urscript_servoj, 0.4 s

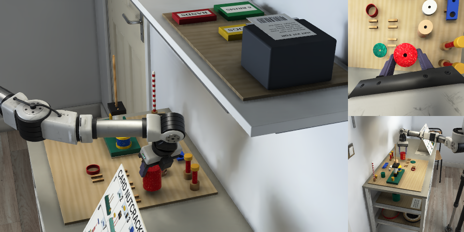R joints 63 80 -83 48 -76 103 -116, 745 -321 92, -12 48 -87, 97 23 -1, 55. Torso joints 678. Base. Camera 351 -1685 1044, 28 83 -48, 95 -32 -1
servoj([1.0963, 1.4013, -1.4480, 0.8365, -1.3181, 1.7935, -2.0202])
rq_move(126)
set_torso([0.678])
set_base([0.000, 0.000, 0.0000])

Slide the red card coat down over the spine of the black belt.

servoj([1.2614, 1.3865, -1.4087, 1.1839, -1.2765, 1.6843, -1.6062])
rq_move(132)
